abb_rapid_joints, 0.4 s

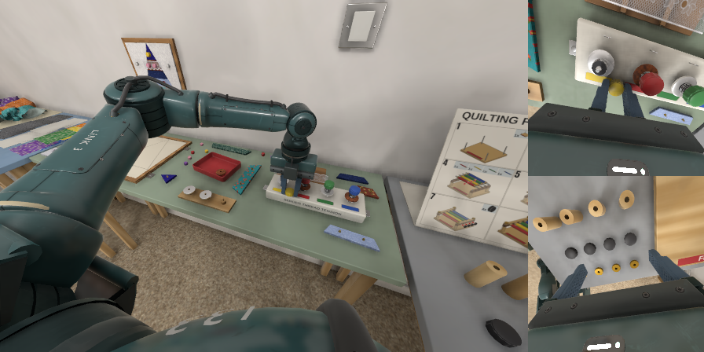R joints 25 115 -22 112 112 -86 11, 314 -475 141, 0 0 -100, 0 -100 0, 110. L joints 102 26 -104 92 101 -81 67, 479 88 48, 0 0 -100, 5 -100 0, 25. Torso joints 247. Base. Head 21 40. Camera 109 30 406, 72 27 -64, 35 -94 0
T_ROB_R: MoveAbsJ [24.5,114.7,-21.8,111.6,112.5,-86.1,11.1], vmax, fine, tool0;
T_ROB_R: g_MoveTo 110.0;
T_ROB_L: MoveAbsJ [102.0,26.0,-103.7,92.1,100.8,-81.4,66.8], vmax, fine, tool0;
T_ROB_L: g_MoveTo 24.7;
Set_torso [247.4];
Set_base [0.0,0.0,0.0];
Set_head [20.6,39.5];

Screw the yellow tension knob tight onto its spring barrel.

T_ROB_R: MoveAbsJ [24.5,114.6,-21.8,111.7,112.4,-86.1,11.1], vmax, fine, tool0;
T_ROB_L: MoveAbsJ [105.1,26.0,-103.0,91.1,103.7,-83.6,84.0], vmax, fine, tool0;
T_ROB_L: g_MoveTo 15.4;
Set_base [-0.1,0.1,0.0];
